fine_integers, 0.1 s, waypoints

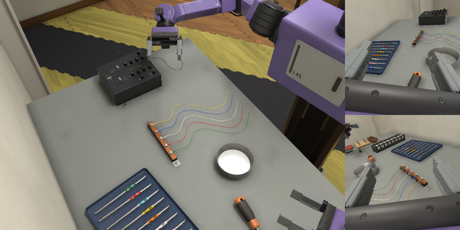R 363 -439 194, 68 73 -7, 73 -68 -1, 94. L 497 186 196, 23 -97 -7, -92 -20 -35, 94. Base. Camera 916 249 991, -40 -47 -79, -74 67 -3
36305,-43924,19437,-18055,-7704,-16776,9400,49722,18622,19623,12750,-14387,15827,9400,0,0,0

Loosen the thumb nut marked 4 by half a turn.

36477,-43876,19371,-18071,-7703,-16756,9400,49873,18707,19482,12759,-14371,15818,9400,41,0,7
